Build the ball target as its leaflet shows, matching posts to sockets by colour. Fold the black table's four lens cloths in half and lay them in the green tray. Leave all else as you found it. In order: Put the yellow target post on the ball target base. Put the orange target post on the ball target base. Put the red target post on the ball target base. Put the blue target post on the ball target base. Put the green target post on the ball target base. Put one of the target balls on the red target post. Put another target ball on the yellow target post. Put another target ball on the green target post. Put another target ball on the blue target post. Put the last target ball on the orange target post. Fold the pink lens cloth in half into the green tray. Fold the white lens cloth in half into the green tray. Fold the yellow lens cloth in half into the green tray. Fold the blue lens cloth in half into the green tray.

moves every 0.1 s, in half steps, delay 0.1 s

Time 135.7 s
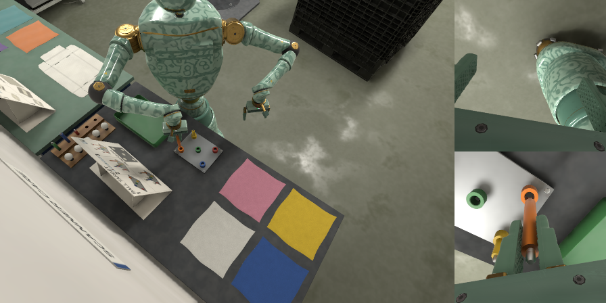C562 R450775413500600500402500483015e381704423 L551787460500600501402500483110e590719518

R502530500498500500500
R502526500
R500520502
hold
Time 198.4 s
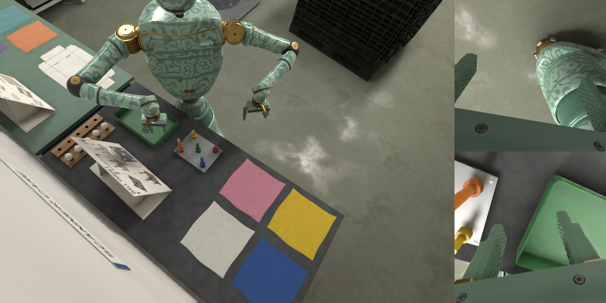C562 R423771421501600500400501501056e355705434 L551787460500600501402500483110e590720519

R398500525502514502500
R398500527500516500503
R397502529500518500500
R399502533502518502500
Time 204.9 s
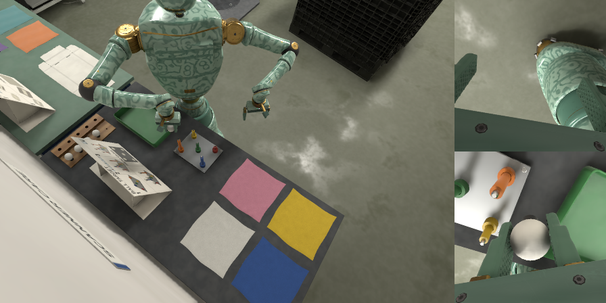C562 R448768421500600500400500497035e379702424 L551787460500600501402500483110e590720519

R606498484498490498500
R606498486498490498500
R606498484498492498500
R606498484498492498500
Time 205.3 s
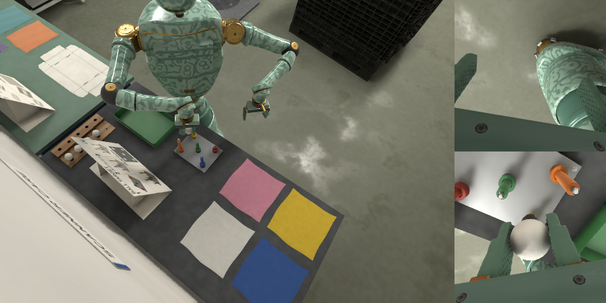C562 R467768418500600500400500491035e396702422 L551787460500600501402500483110e590720519

R604498484498490498500
R600500483498490498500
R581514488
R554530491498496498500
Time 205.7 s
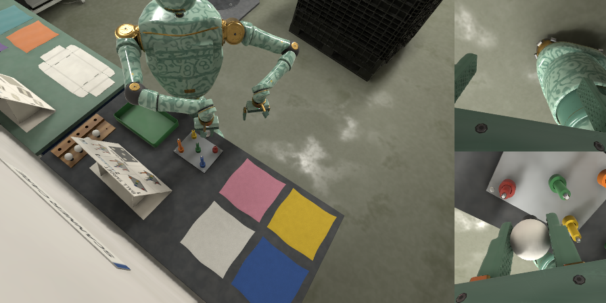C562 R489768415500600501401500485035e418704425 L551787460500600501402500483110e590720519

R525540494
R507540495
R498526498
R496510497
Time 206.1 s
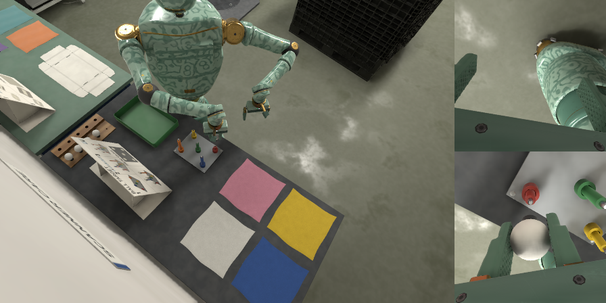C562 R497776414500600500402501483035e427710429 L551787460500600501402500483110e590720519

hold
hold
hold
hold
hold
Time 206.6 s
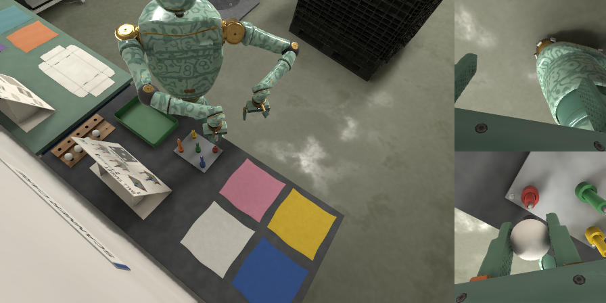C562 R497776414501600500401501483035e427710429 L551787460500600501402500483110e590720519

R498498500
hold
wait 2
R500514500
R500528500
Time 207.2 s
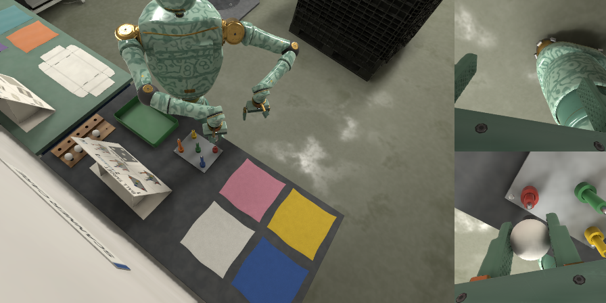C562 R497776414501600500401501483035e426710429 L551787460500600501402500483110e590720519

R500534502
R500532500
R502528500500498502500
R502520500
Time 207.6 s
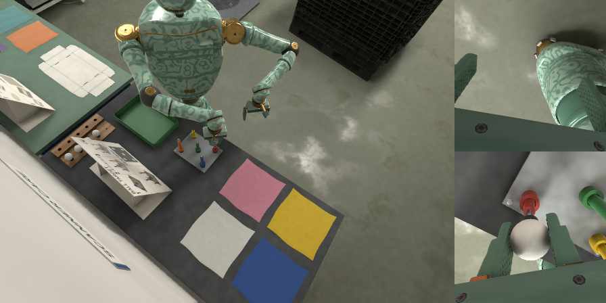C562 R497784414500600500402500483035e428715431 L551787460500600501402500483110e590720519

R502510502
hold
R498500500
hold
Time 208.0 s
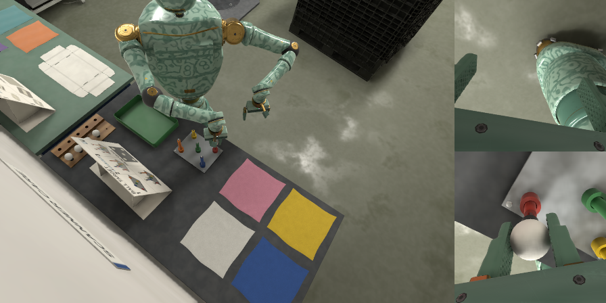C562 R497786414500600500402500482035e429716431 L551787460500600501402500483110e590720519

hold
R500500500500502498500
R500502500
R500504502
R500504502
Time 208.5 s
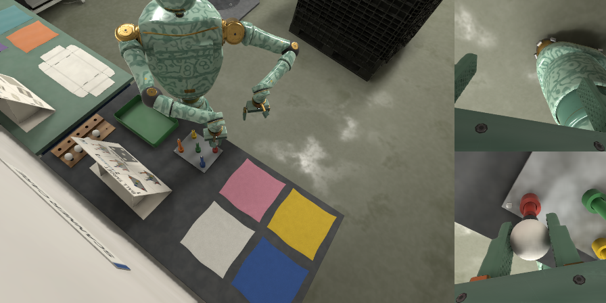C562 R497786414500600500401500483035e428716431 L551787460500600501402500483110e590720519

R500506502
R500506500
R498508500
R498508500
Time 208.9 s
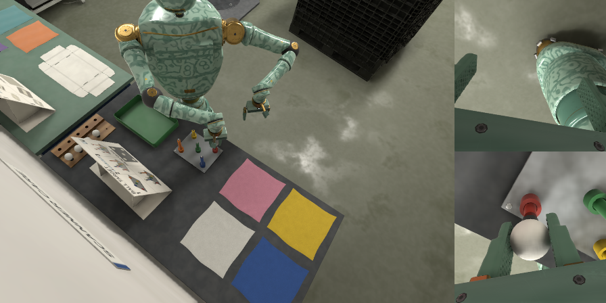C562 R497788414500600500401500483035e429717432 L551787460500600501402500483110e590720519

R500510500
R500510502
R500510502498500500500
R500508500
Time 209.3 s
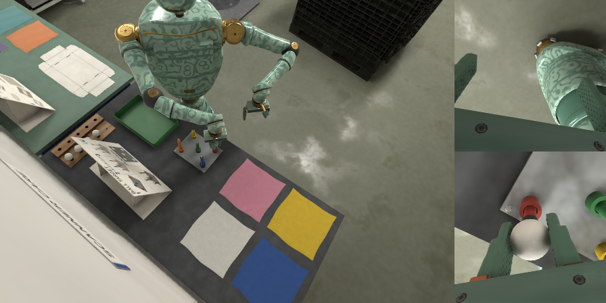C562 R497790414500600500401500483035e429719432 L551787460500600501402500483110e590720519

R500504500
hold
hold
R500508500
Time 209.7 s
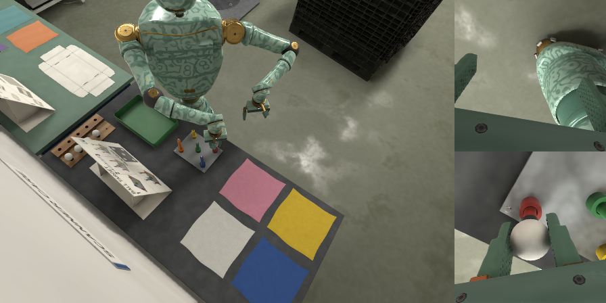C562 R497790414500600500401500483035e429719432 L551787460500600501402500483110e590720519

R500512500
R500516500
R500518500
hold
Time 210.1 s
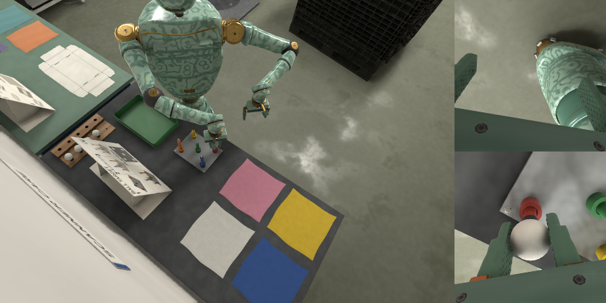C562 R497790414500600500401500483035e429719433 L551787460500600501402500483110e590720519

R500520500
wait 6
R500514502
R500510502
R500506500
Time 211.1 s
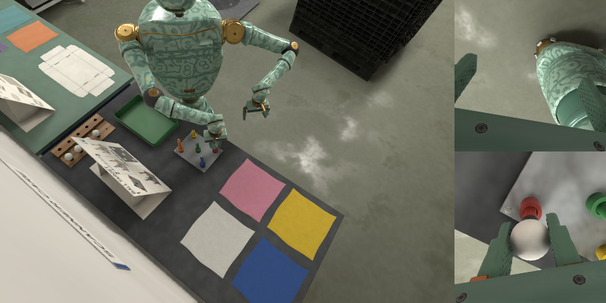C562 R497790414500600499401500483035e429719432 L551787460500600501402500483110e590720519

R498502500
R500500500
R500498500
hold
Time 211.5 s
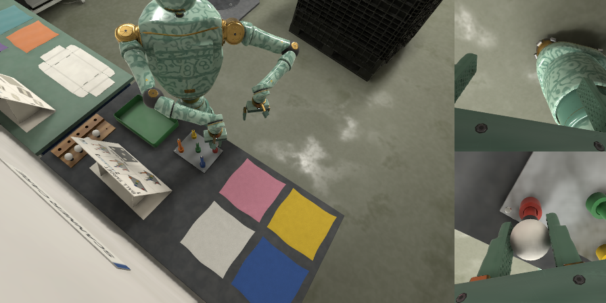C562 R497790414500600500401500483035e429719432 L551787460500600501402500483110e590720519

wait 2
R500498502
R500496502
R498494500
hold
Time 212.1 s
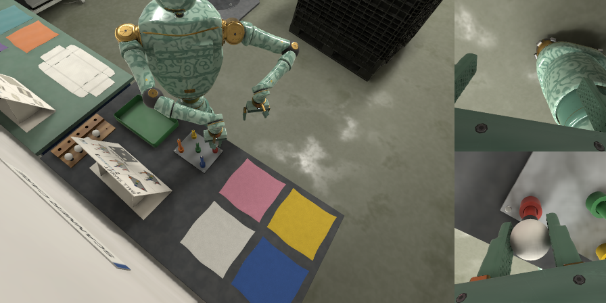C562 R497790414500600500401500483035e429718432 L551787460500600501402500483110e590720519

R500496500
hold
hold
hold
R500502502
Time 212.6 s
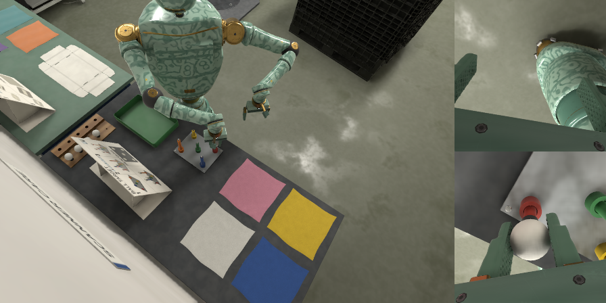C562 R497789414500600500401500483035e429718432 L551787460500600501402500483110e590720519

R500506502
R500508502
R500506500
hold
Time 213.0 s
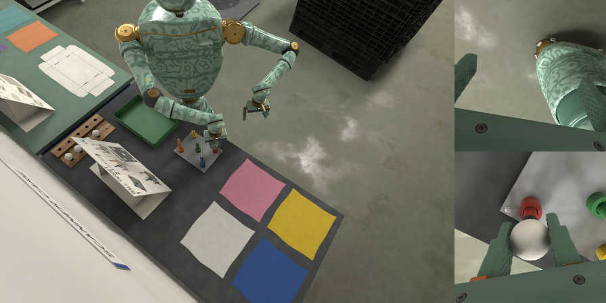C562 R497790414500600500401500483035e429719432 L551787460500600501402500483110e590720519

hold
R498504500
R498508500
R500512500
R500514500
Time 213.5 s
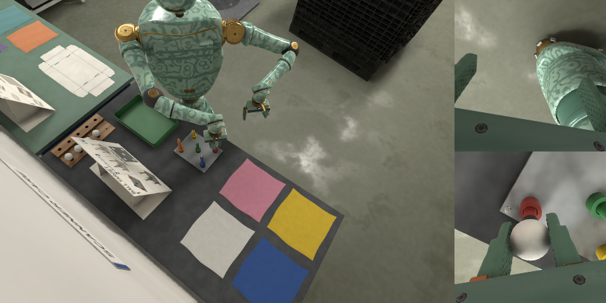C562 R497790414500600500402500483035e429719432 L551787460500600501402500483110e590720519

hold
R498516500
hold
hold
R500510500
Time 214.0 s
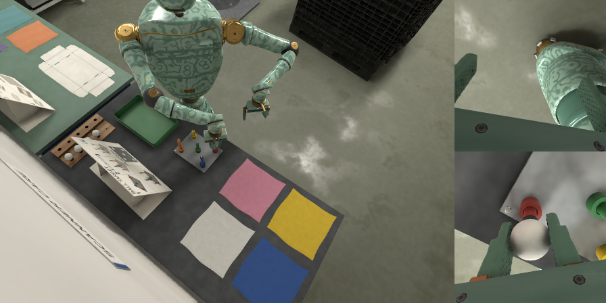C562 R497790414500600500402500483035e429719432 L551787460500600501402500483110e590720519

R500504500500500500523
R500502500
hold
hold
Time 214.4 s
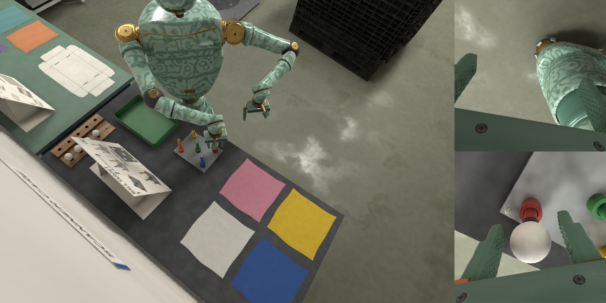C562 R497791414500600500402500483058e429719432 L551788460500600501402500483110e590720519

hold
hold
R498474500
R498446502
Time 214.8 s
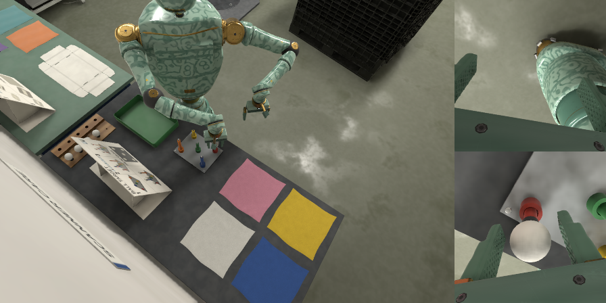C562 R497789414500600500401500483058e429718432 L551787460500600501402500483110e590720519

R494424501
R487420502
R467432504502504500500
R444452506502506500500
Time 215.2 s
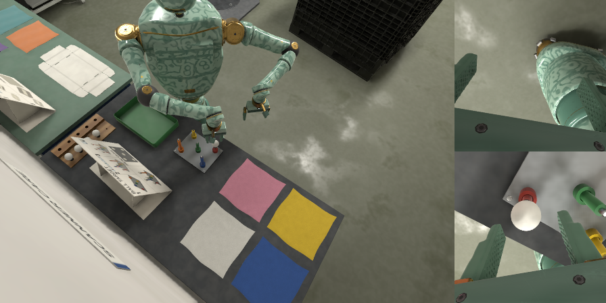C562 R495775414501600499401501483058e425711429 L551787460500600501402500483110e590720519

R419474508502508500500
R403490511502508500500
R394498514502508502500
R394502514502508502500
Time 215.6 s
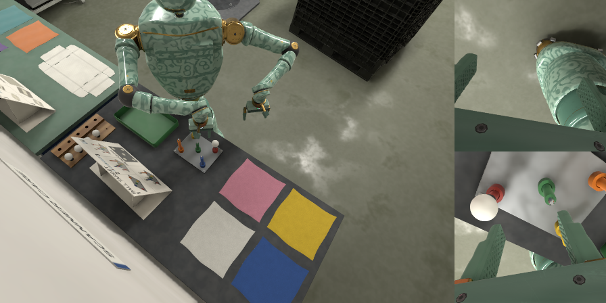C562 R475770416501600499401501489058e403705422 L551787460500600501402500483110e590720519

R394502514502508502500
R394500514502508500500
R394500514502508500500
R394502514502510502500
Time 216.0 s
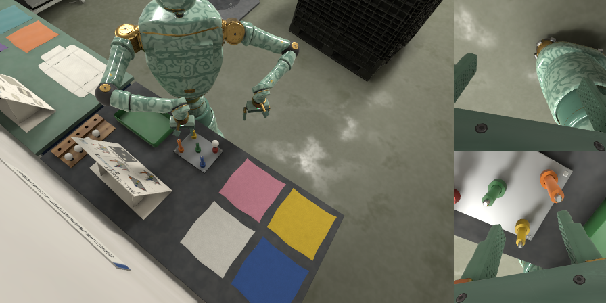C562 R456770418502600499400502494058e387703422 L551787460500600501402500483110e590720519

R396502512502510502500
R396500512504508503500
R394500514502508502500
R394500514502508502500
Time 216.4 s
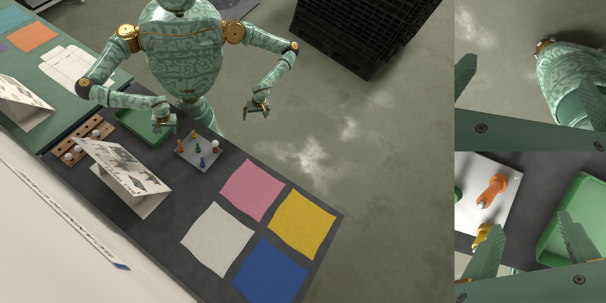C562 R435770421501600500400501500058e366702428 L551787460500600501402500483110e590720519

R396500514502508500500
R398502514502510500500
R397504518502512502500
R398506525502514502500
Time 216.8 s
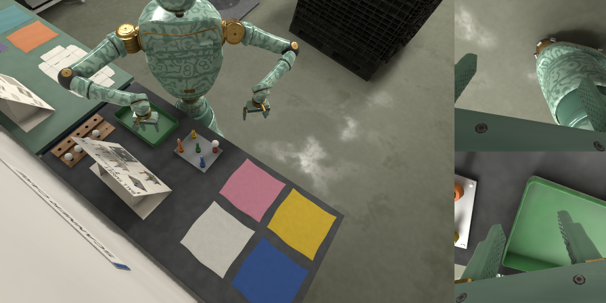C562 R411771424501600500400501508058e342701443 L551787460500600501402500483110e590720519

R399508531500514502500
R401510533500516500500
R403510534502518500500
R403510534502518502500
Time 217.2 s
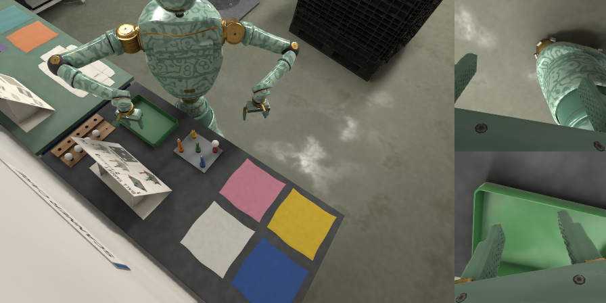C562 R390772430501600500402501520058e327701463 L551787460500600501402500483110e590720519

R402510536500518502500
R403510534500518500500
R403510530500516500500
R404512524502516502500
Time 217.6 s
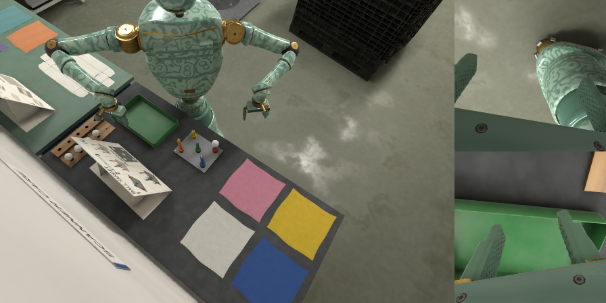C562 R369775437501600500405501532058e319699486 L551787460500600501402500483110e590720519

R405518512502520502500
R403524499500522502500
R403530487500524500500
R406532479500524500500e497506516
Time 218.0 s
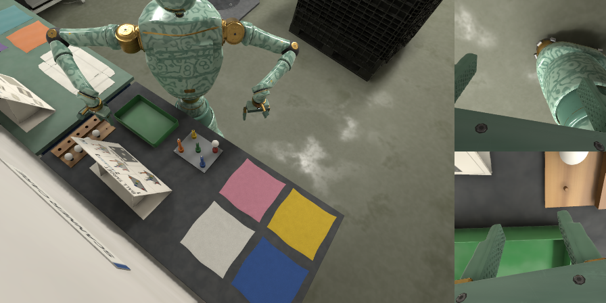C562 R349780437501600500411501546058e318697497 L551787460500600501402500483110e590720519

R414530479500522502500
R424526481500518502500
R449526489500512502500
R473526491498508502500
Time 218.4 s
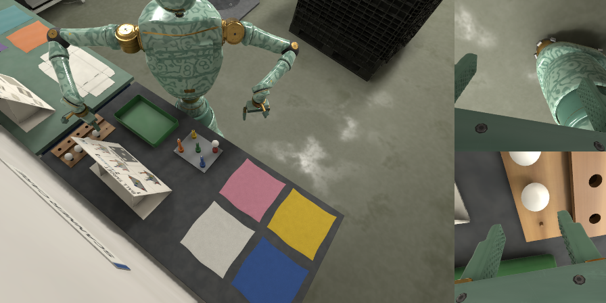C562 R333786434501600500418500557058e318698496 L551787460500600501402500483110e590720519

R491516496
R498506500
hold
hold
hold
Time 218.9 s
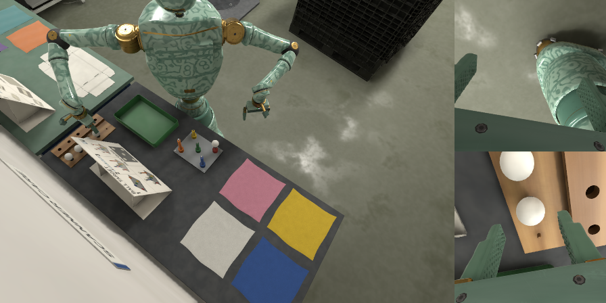C562 R332788433500600500419501559058e318698495 L551787460500600501402500483110e590720519

hold
hold
hold
R502498500
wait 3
R500514502
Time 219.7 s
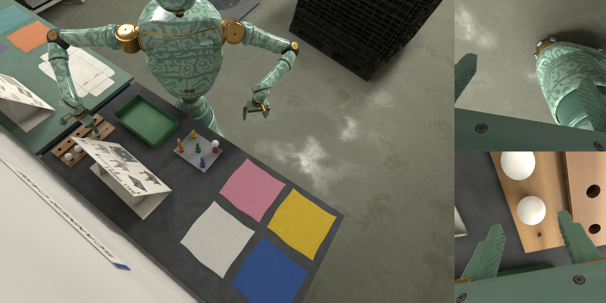C562 R333788433500600499419501559058e318698495 L551787460500600501402500483110e590720519

R498528502
R498542502502500500500
R500548502
R500548502
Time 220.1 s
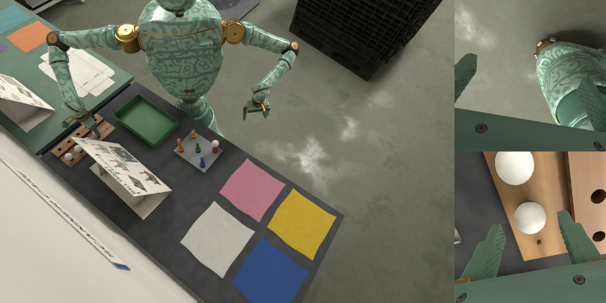C562 R332795433500600501419500559058e318699492 L551787460500600501402500483110e590720519

R498542502
R498534502
R500524500
R500512500
